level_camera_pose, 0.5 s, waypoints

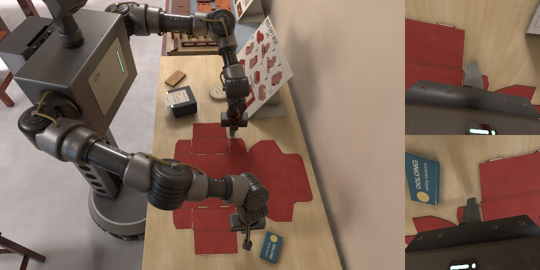R 142 999 293, 0 100 1, -100 0 -9, 0. L 129 1013 728, 0 100 0, 100 0 -2, 0. Base. Camera 1028, 0 82 58, 100 0 0
R536750323500600501400500491000 L532753432500600500600500498000 B500500500

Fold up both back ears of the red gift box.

R536755323500600500400500492000 L532755432500600500600500498000
